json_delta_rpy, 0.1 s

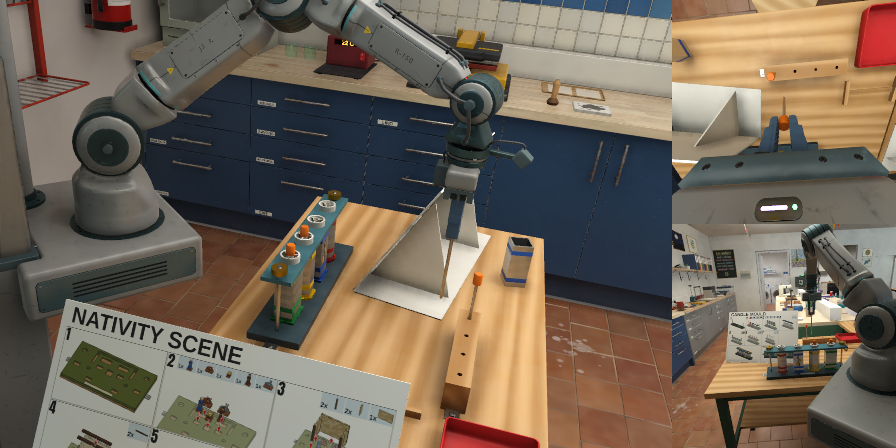R 495 -416 239, 0 0 -100, -77 -63 0, 14. Base. Camera -248 -1070 714, 54 71 -45, 82 -57 8

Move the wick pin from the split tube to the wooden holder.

{"arm": {"position": {"x": 4.4, "y": -14.8, "z": -5.0}, "grip": 0.04}}
